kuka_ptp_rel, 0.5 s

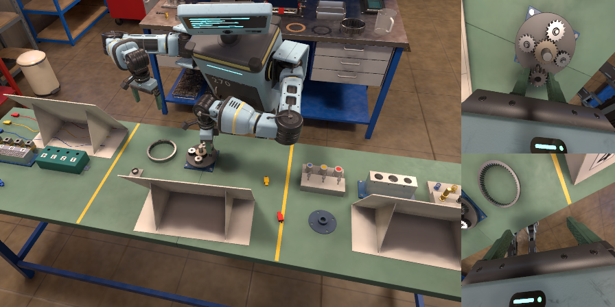R joints 126 61 -82 128 104 -100 68, 387 -258 176, 1 0 -100, 0 -100 0, 110. L joints 113 26 -85 112 89 -94 22, 429 66 88, 0 -1 -100, -90 -44 1, 34. Torso joints 406. Base. Camera 1221 633 1055, -60 -35 -72, -48 88 -3

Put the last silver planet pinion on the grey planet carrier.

R: PTP_REL {A1 -0.04, A2 0.04, A3 -0.01, A4 -0.06, A5 -0.03, A6 0.01, A7 -0.10}
L: PTP_REL {A1 -0.27, A2 -0.71, A3 -0.66, A4 -0.43, A5 -0.66, A6 -0.11, A7 0.25}
L: GRIP(0.1)
